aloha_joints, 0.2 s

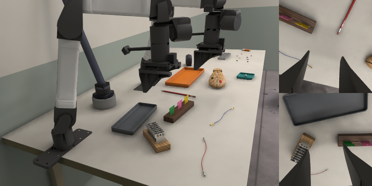R joints 43 13 85 82 90 41, 258 -79 144, -1 0 -100, -2 100 0, 61. L joints 18 21 73 87 85 21, 352 173 153, -5 -7 -100, -5 100 -7, 57. Camera 589 -733 409, -46 81 -37, 88 47 -7
[0.315, 0.367, 1.274, 1.523, 1.486, 0.359, 0.76, 0.742, 0.225, 1.483, 1.439, 1.567, 0.718, 0.82]

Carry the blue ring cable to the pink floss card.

[0.342, 0.452, 1.195, 1.511, 1.491, 0.491, 0.62, 0.807, 0.126, 1.627, 1.303, 1.604, 0.807, 0.71]
